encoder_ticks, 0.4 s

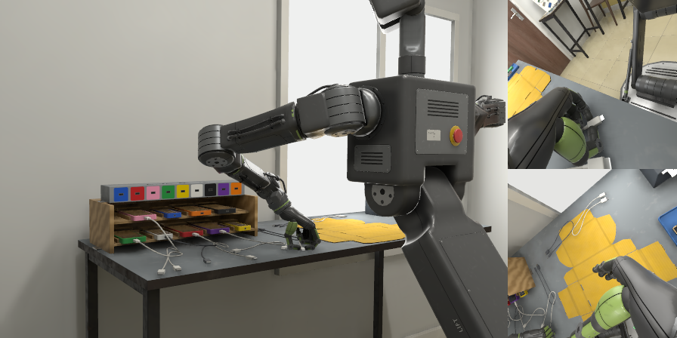R joints 122 78 -122 77 -50 75 -121, 471 -418 270, -4 91 -42, 55 -33 -77, 96, tips 15 -12 123, 21 106 124, 4 106 125, -13 107 122, -28 104 102. L joints 74 33 -106 97 -68 53 106, 348 57 -7, -3 2 -100, 54 84 0, 1, tips 18 -36 104, 19 -60 105, 6 -43 72, -10 -40 64, -21 -39 57. Torso joints 425. Base. Camera -733 999 303, 81 -58 -5, -58 -82 1
3438,2938,664,2921,1479,2905,673,96,15,-12,123,21,106,124,4,106,125,-13,107,122,-28,104,102,2895,2426,844,3147,1277,2651,3255,1,18,-36,104,19,-60,105,6,-43,72,-10,-40,64,-21,-39,57,425,0,0,2048

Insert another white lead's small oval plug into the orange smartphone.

3439,2939,664,2922,1478,2905,673,96,15,-12,123,21,106,124,4,106,125,-13,107,122,-28,104,102,2915,2433,849,3168,1282,2661,3274,0,18,-43,101,20,-53,103,7,-43,67,-10,-40,59,-20,-39,54,425,0,0,2048
